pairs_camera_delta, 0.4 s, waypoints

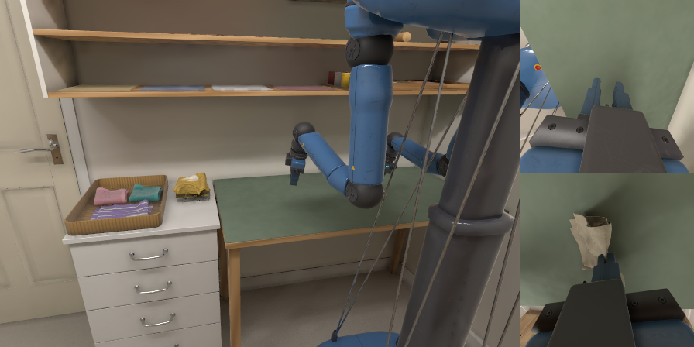R 543 52 1388, -23 89 39, 97 17 20, 3. L 134 24 1174, -8 76 65, 9 -64 76, 23. Base. Camera 620, 2 -93 -36

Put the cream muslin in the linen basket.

R: position x=-23 y=-47 z=-29 rotation rx=+4.6 ry=+0.2 rz=+1.2 grip=-3 | L: position x=+0 y=+0 z=+0 | base forward=+0 left=+0 turn_left=+0.0
